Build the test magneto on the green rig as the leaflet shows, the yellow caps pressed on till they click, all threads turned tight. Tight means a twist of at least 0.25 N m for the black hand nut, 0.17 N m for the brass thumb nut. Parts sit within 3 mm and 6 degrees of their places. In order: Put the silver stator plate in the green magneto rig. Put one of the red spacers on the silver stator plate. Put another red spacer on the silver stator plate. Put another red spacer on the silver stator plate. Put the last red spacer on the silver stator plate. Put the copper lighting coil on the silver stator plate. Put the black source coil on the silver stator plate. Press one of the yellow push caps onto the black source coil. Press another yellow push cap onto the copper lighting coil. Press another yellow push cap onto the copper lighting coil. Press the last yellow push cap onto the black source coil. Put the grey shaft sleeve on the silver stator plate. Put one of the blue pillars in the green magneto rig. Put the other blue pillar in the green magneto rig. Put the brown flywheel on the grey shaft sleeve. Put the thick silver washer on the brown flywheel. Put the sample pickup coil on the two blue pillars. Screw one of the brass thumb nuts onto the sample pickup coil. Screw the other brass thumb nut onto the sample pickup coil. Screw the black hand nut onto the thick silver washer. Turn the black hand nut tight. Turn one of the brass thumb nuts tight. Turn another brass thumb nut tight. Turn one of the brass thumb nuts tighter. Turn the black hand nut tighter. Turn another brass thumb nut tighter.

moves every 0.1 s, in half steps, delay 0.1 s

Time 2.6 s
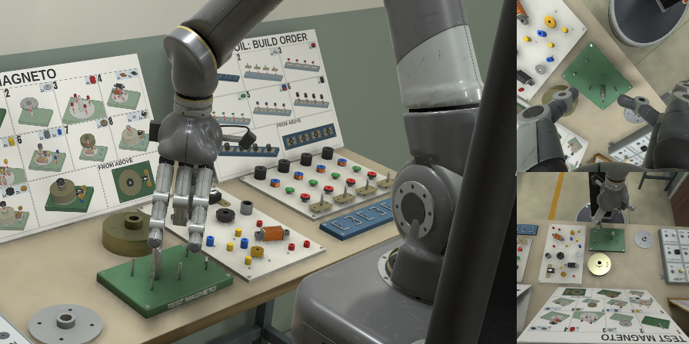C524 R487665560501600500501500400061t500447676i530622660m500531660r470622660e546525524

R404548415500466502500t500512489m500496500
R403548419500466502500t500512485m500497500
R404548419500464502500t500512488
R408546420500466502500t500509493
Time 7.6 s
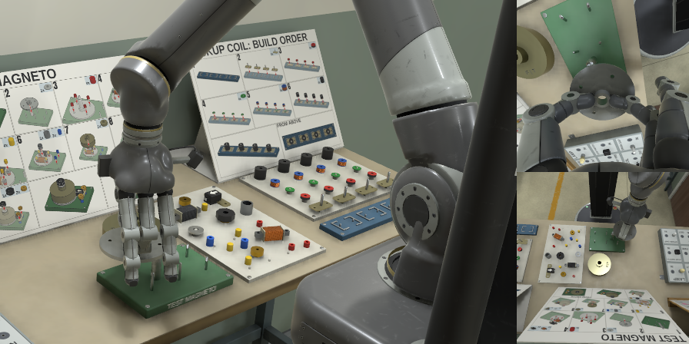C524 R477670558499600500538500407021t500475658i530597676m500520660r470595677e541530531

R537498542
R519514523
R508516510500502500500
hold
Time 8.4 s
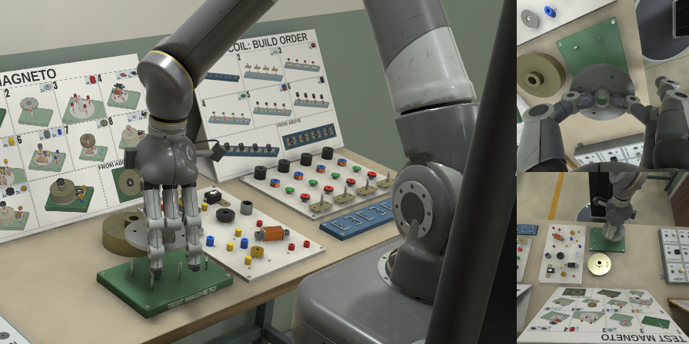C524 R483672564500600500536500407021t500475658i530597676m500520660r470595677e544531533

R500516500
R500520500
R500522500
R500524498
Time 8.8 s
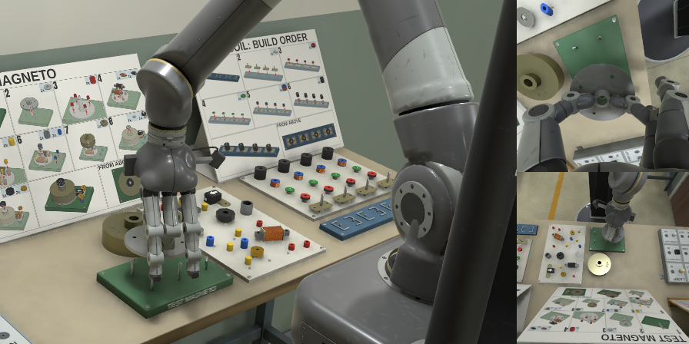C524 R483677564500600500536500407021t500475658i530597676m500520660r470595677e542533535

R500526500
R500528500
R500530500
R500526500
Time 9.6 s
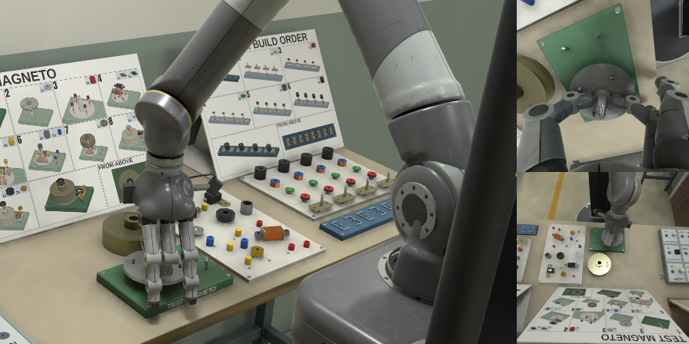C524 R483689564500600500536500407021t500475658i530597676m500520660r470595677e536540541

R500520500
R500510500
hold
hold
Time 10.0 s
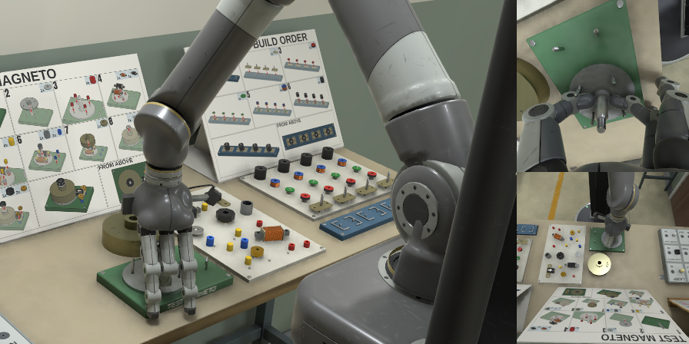C524 R483692564500600500536500407021t500475658i530597676m500520660r470597676e534541541

Rt500502499m500496498r500499500
Rt500500499m500499500r500499500
Rt500498500m500501500r500499500
R500502500t500497500m500503500r500500501
Rt500497500
Rr500499501
Rm500502500r500499500
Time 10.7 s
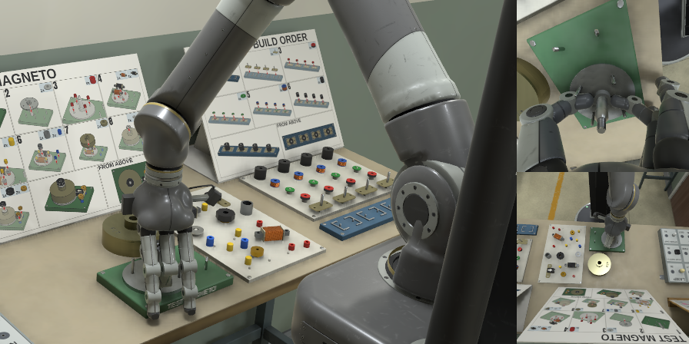C524 R483692564500600500536500407027t500472657i530597676m500522659r470598675e533541541

Rr500500499
R500492500r500499500
R500476500t500499501m500501501
R500460500t500500501
R502446500t500501500i500511494m500501500r500511494
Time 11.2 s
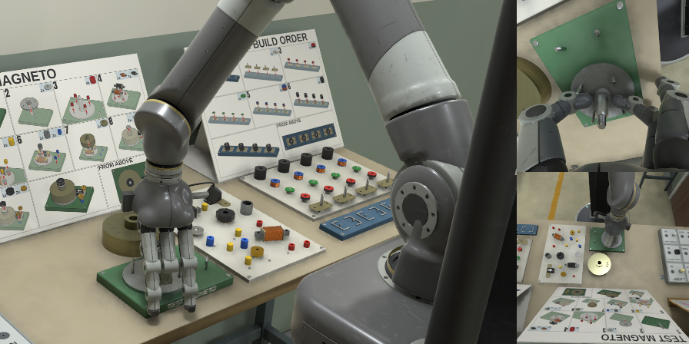C524 R483689564500600500536500407029t500471658i530597676m500524660r470597675e536539539

R500446500i500516490m500501500r500519489
R500456500t500501500i500516490r500519488
R500474500i500515489r500515489
R500490500i500512491r500510492
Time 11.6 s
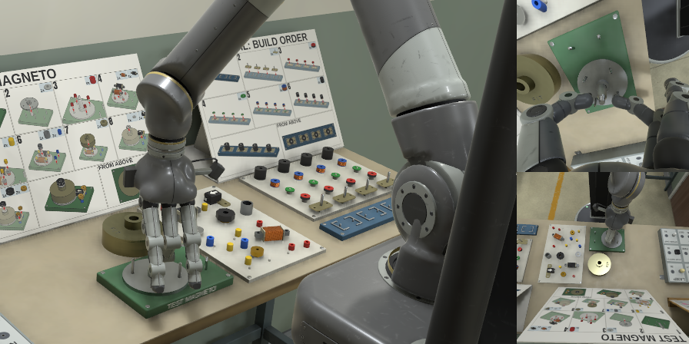C524 R483678564500600500536500407029t500472658i530613666m500525660r470616664e541534536

Ri500509493
Rr500503497
hold
R503492503500502500500t500505500i500501499m500495500r500501499
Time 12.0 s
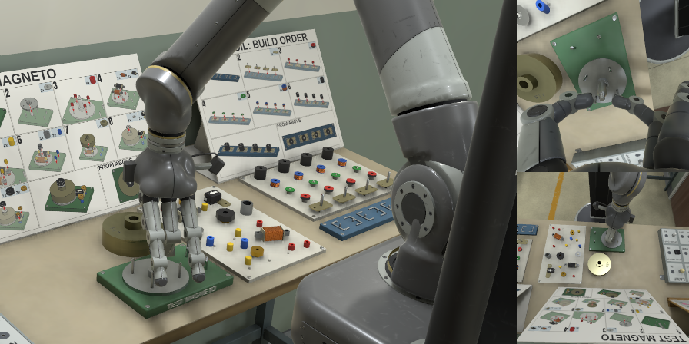C524 R483678564500600500536500407029t500473658i530624657m500525660r470623658e541534535

R506480508500506500500
R515478522498514500500
R527486540498526500500t500501499i500500499m500498499r500499501
R543496560496540499500t500504498i500498502m500493497r500494505
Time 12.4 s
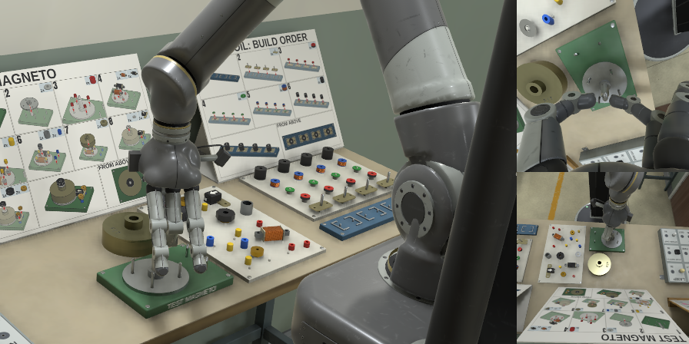C524 R486674569500600499525499403020t500477658i530623659m500520660r470624657e544532535

R554498575496552499500t500499500i500502498m500499500r500501500
R562500585496560499500t500502499i500501499m500495498r500498502
R569500595496568501500t500500501i500504496m500503502r500503497
R574500602493572502500i500505496
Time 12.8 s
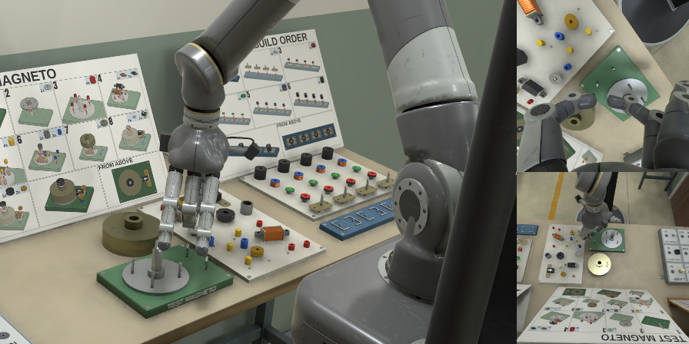C524 R499674587499600496480496402015t500478657i530620661m500516658r470622659e549534541

R577500605493572502500
R577500605495572503500i500503497
R576500603497572503500e521524534
R571506596497568503500
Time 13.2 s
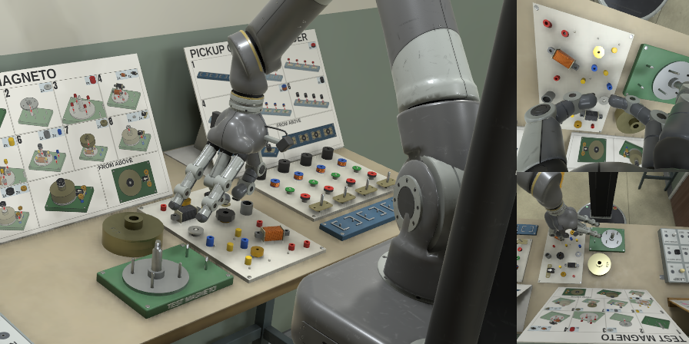C524 R516674610494600493431491428018t500478658i530625657m500519660r470624657e555539550

R562520583499558504500
R547538567500546502500
R531556543500530502500
R515560522502514500500
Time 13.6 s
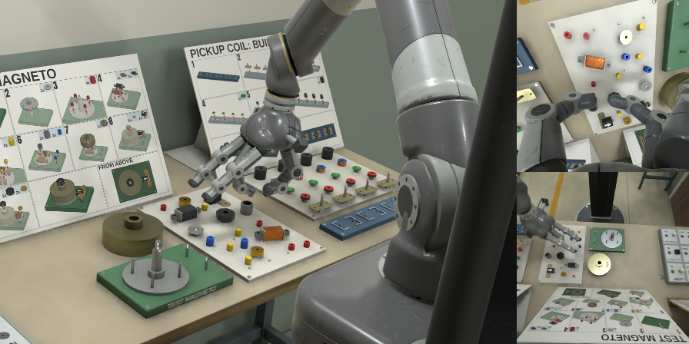C524 R526682625489599494410488458018t500478658i530625657m500519660r470624657e558548559

R504548507
R500528500502500500500
hold
R500502500
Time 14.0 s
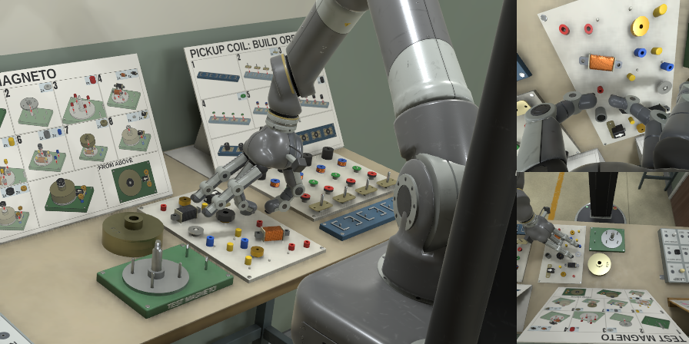C524 R527689626489599495409488460018t500478658i530625657m500519660r470624657e558552562

hold
hold
R500514498
R500526498
R499528498
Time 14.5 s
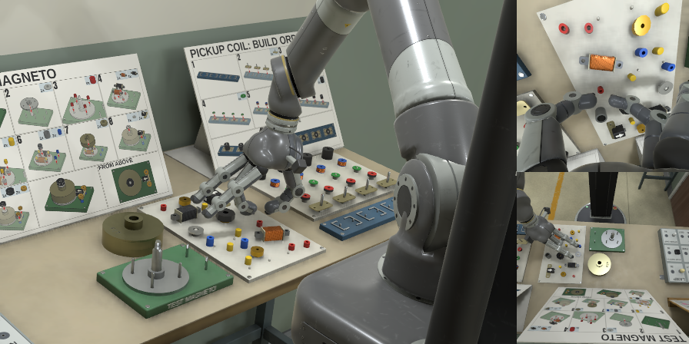C524 R527691626489599495409488459018t500478658i530625657m500519660r470624657e558553563

R498520500
R500510498
hold
hold
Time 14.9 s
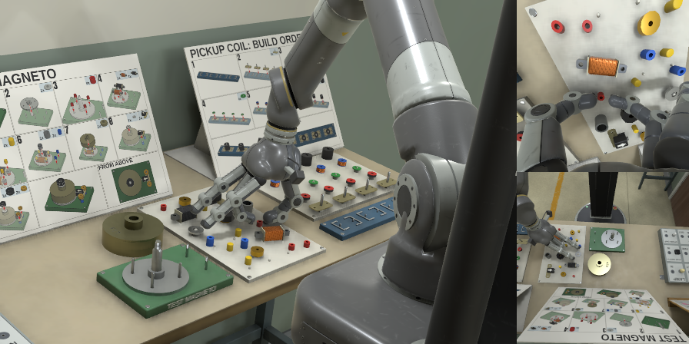C524 R527695626489599495409488459018t500478658i530625657m500519660r470624657e557555564

R500500500
hold
R500500502
R500498502
R500500502
hold
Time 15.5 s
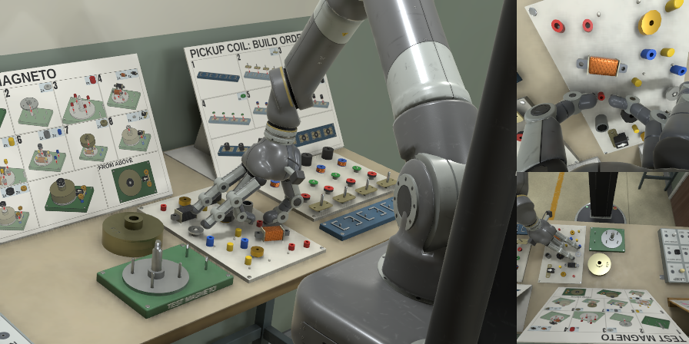C524 R527694626489599495409488459018t500478658i530625657m500519660r470624657e557555564

hold
hold
Rt500505500m500495500
hold
Rt500505500m500495500
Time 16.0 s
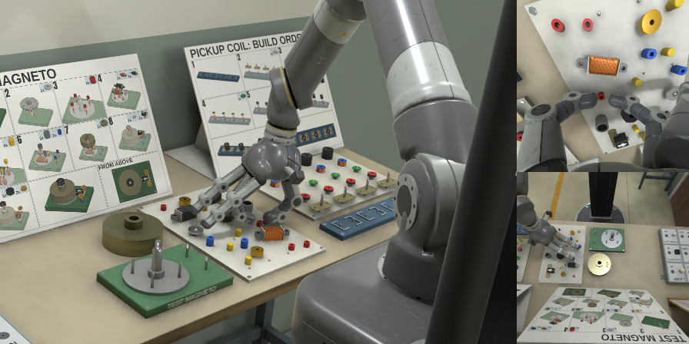C524 R527695626489599495409488459014t500480658i530625657m500517660r470624657e557555564

Rt500504500m500495500
Rt500503500m500495500
Rt500503500m500495500
Rt500499499m500499499
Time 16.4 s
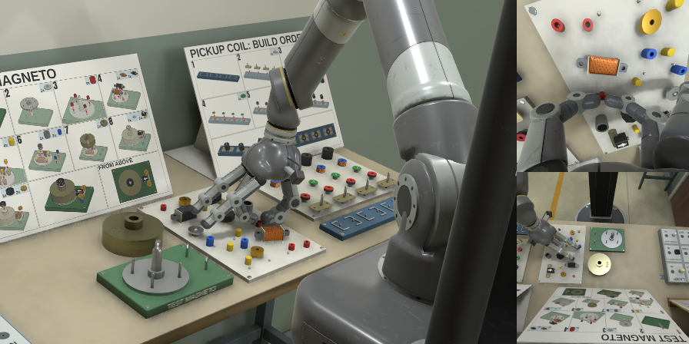C524 R527694626489599495409488459005t500484658i530625657m500512661r470624657e557555564

Rt500501498i500496504m500497497r500497503
Ri500493506m500497498r500495504
Rt500502499i500493506m500497499r500494505
R500496500i500494505r500493505
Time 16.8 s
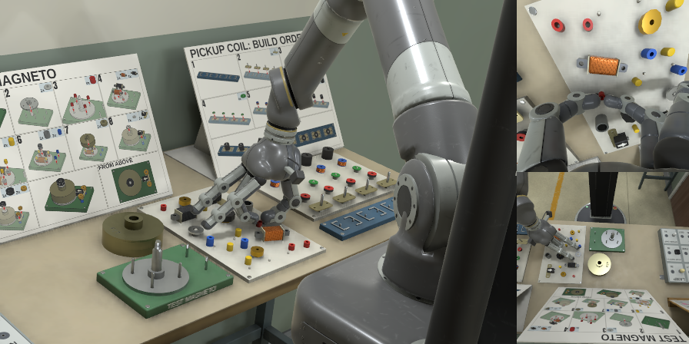C524 R527695626489599495409488459004t500484657i530620661m500511660r470621660e557555564

R500488500i500494504r500494504
R497480495i500496503r500495504
R491472487i500497502r500497503
R476470473500502500500i500496503r500497503
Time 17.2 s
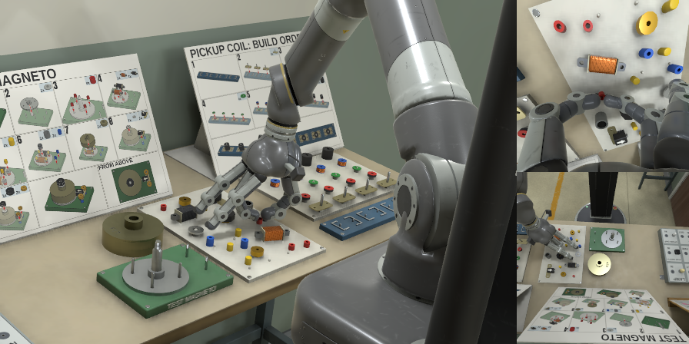C524 R526692625489599495409488459004t500484658i530614666m500511660r470614665e557552562

R459476455r500494504
R445482437500502500500
R436484425500504500500
R431482419500504500500
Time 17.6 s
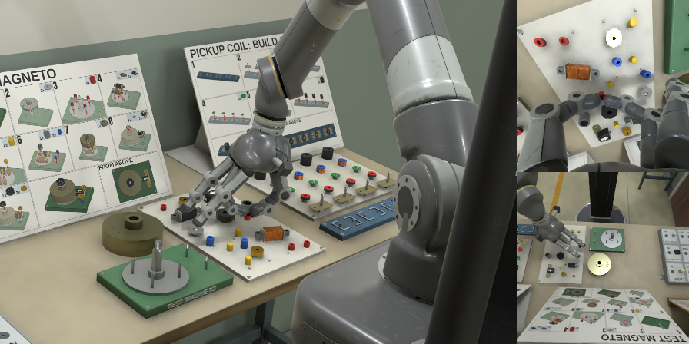C524 R517686614489599496409488461004t500484658i530610669m500511660r470609669e552545555

R430480417500504500500
R430480417500504500500e459470449
R430482417498504500500
R429482419498504500500
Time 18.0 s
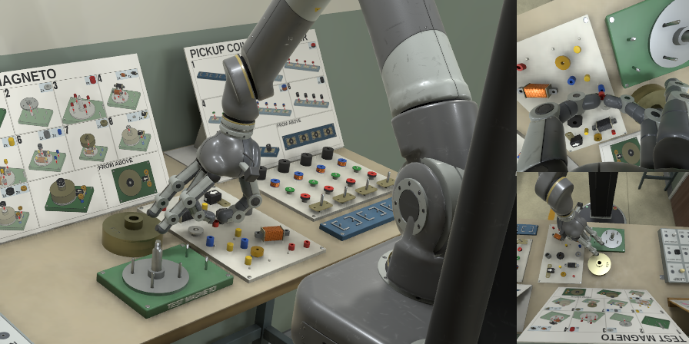C524 R501682596489599496407488464004t500484658i530610669m500511660r470608669e544538543

R431482419500504500500
R436484427500504500500
R444488435
R460500453498502501500
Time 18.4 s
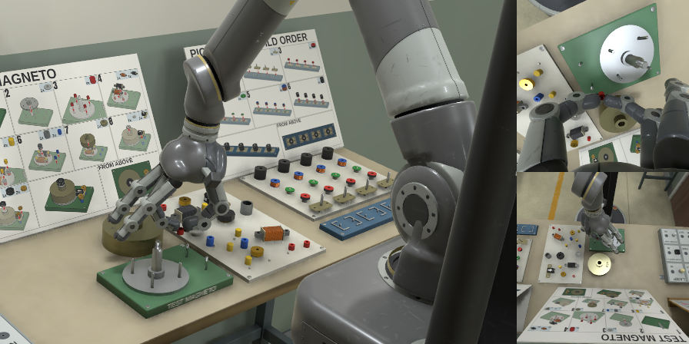C524 R487679579489599497406489467004t500484658i530610669m500511660r470608669e537534534

R477514476
R490518489
hold
hold
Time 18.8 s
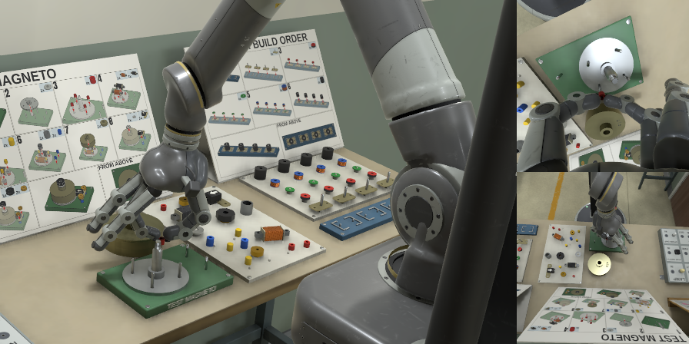C524 R482681574489599496406488468004t500484658i530610669m500511660r470608669e535535534

hold
hold
R501508502
R503516503
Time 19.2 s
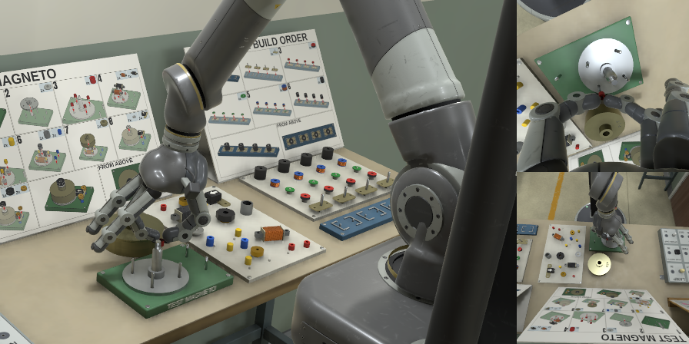C524 R482681574488599496406488468004t500484658i530610669m500511660r470608669e535536534

R501518502
R500518502
R500524500
R500528500
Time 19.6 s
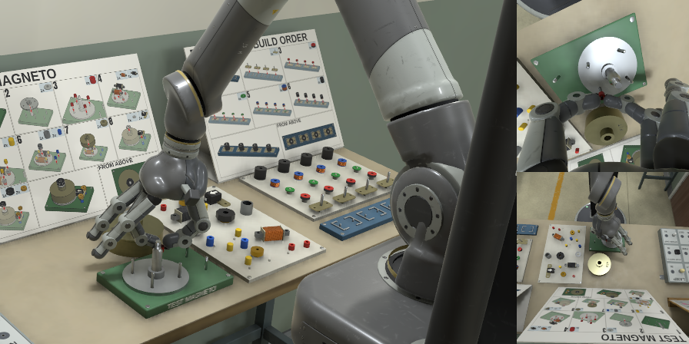C524 R483685574488599496406488468004t500484658i530610669m500511660r470608669e534538537

R500524500
R502518500
R502510500
hold
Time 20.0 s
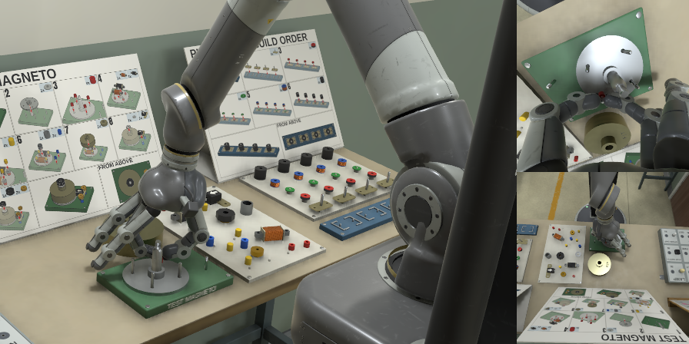C524 R483690574488599496406488468004t500484658i530610669m500511660r470608669e532540539

hold
hold
Rt500501500m500499500
Rt500499500m500501500
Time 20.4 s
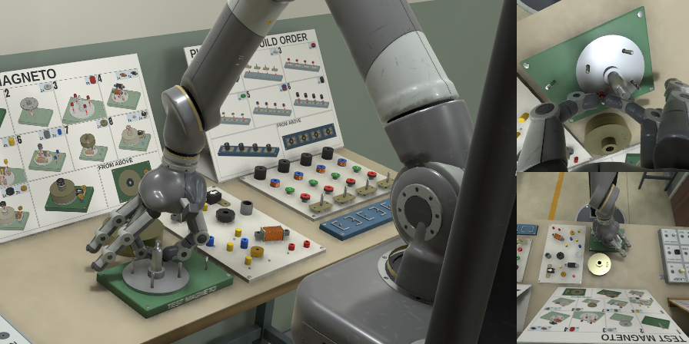C524 R483690574488599496406488468004t500484658i530610669m500511660r470608669e532540539

Rt500497500m500502500
Rt500496500m500504500
Rt500495500m500505500
Ri500507495m500506500r500508495
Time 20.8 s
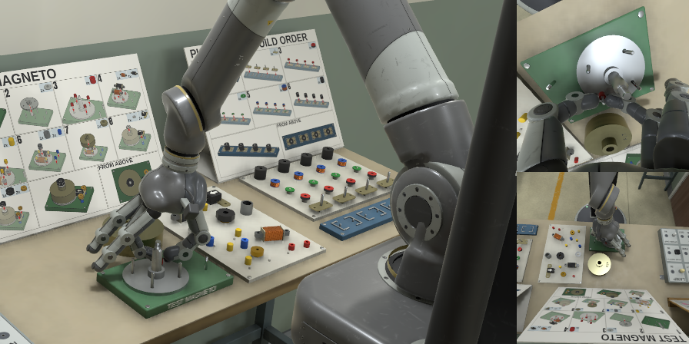C524 R483690574488599496406488468011t500481658i530610669m500515660r470608669e532540539

Ri500511492r500511492
Ri500511491r500512491
Ri500508493r500509493
R500496500i500505496
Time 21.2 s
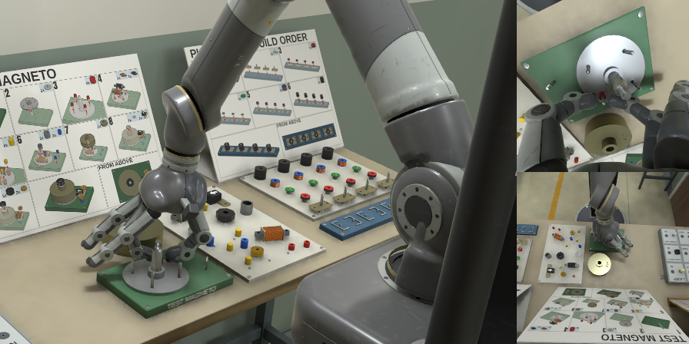C524 R483690574488599496406488468017t500479657i530619662m500519660r470622659e532540539

R500484500r500503498
R504468501500502500500
R518458509500512498500
R538460520500524498500r500501499
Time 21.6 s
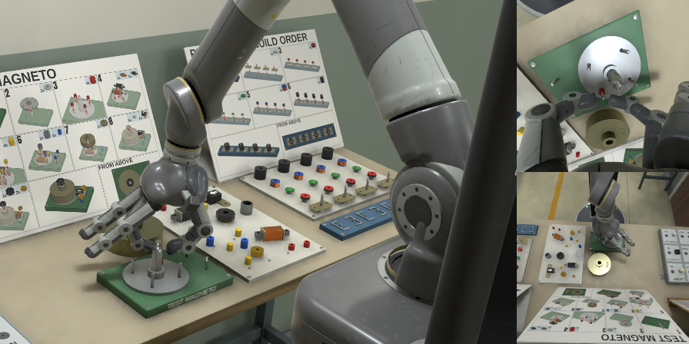C524 R485684575489599497405488472018t500478658i530624657m500519660r470623658e535537536

R562478532500536498500
R582496545500548498500
R597506550499556496500
R604508554499562496500e515498508
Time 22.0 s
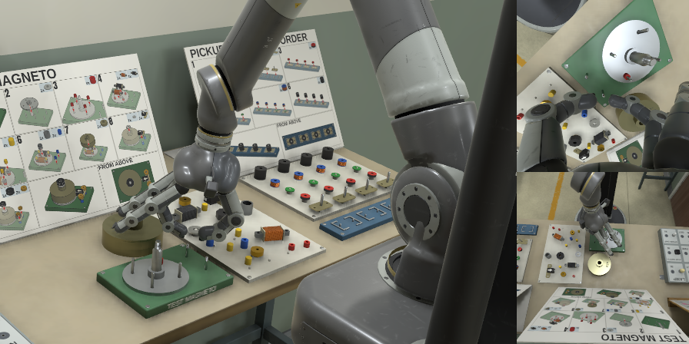C524 R501682584490599501401490506018t500478658i530625657m500519660r470623658e541533535

R609508558499566496500e514502512
R611508560499566496500e515504516
R609508558499564496500e514508520
R606506557499562496500e513510524
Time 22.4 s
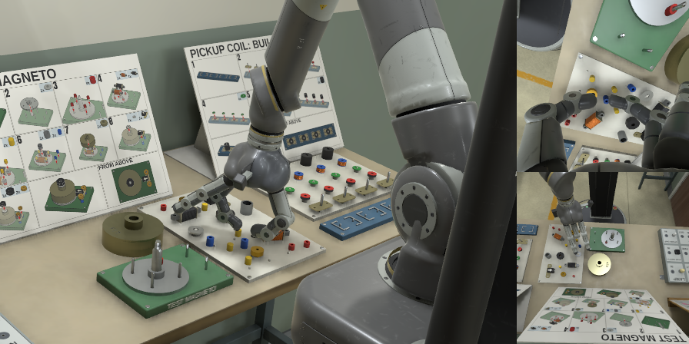C524 R526684597494600504416493553018t500478658i530624657m500519660r470623658e544534539

R597506550499558498500e510514525
R588506546499552498500e510516525
R571508538499542498500e506516524
R557510528499532498500
